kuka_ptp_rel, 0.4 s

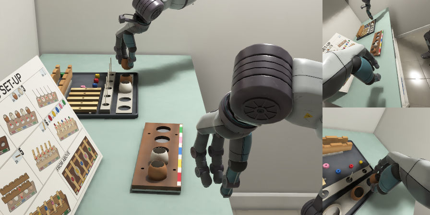R joints 77 73 -87 99 43 -82 110, 616 -607 83, 1 -1 -100, 27 -96 1, 37, tips 22 29 153, 34 86 155, 9 86 155. L joints 48 54 -32 92 95 -82 -60, 638 349 141, 0 -1 -100, -15 99 0, 20, tips 21 -38 153, 30 -78 155, 6 -78 154. Torso joints 553. Base. Camera 923 974 559, -25 -89 -38, -96 26 2

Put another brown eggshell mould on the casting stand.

R: PTP_REL {A1 1.96, A2 -1.42, A3 -0.19, A4 6.22, A5 -0.68, A6 -3.35, A7 -0.75}
R: GRIP(22.3)
L: PTP_REL {A1 -0.13, A2 -0.07, A3 -0.09, A4 -0.15, A5 -0.04, A6 0.03, A7 -0.08}
L: GRIP(20.2)
SET_torso({t1 0.8})
